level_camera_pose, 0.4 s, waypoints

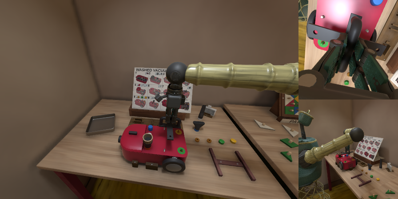R 109 360 409, 0 100 0, 12 0 99, 16. Base. Camera 628, 0 52 85, 100 0 0
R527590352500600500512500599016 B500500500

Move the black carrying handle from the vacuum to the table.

R560592367500600500513500599010
